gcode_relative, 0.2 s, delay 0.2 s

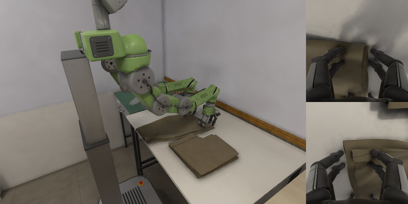R 615 -96 17, -6 1 -100, -100 0 6, 64, tips 18 -40 147, 18 40 147, -18 40 147, -18 -39 146. L 601 96 18, -7 0 -100, 100 -1 -7, 63, tips 18 40 147, 18 -40 147, -18 -40 147, -18 40 147. Base. Camera -130 -769 684, 40 80 -44, 88 -47 -6

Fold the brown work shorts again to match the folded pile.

T1 G91 G1 X0.0 Y0.0 Z0.0 A0.0 B0.0 C0.0 S51.8
T1 M100 (thumb) 0.0 2.3 0.0
T1 M100 (index) 0.0 -1.3 0.0
T1 M100 (middle) 0.0 -1.3 0.0
T2 G91 G1 X0.0 Y0.0 Z0.0 A0.0 B0.0 C0.0 S50.6
T2 M100 (thumb) 0.0 -2.3 0.0
T2 M100 (index) 0.0 1.8 0.0
T2 M100 (middle) 0.0 1.7 0.0
T2 M100 (ring) 0.0 -1.5 0.0
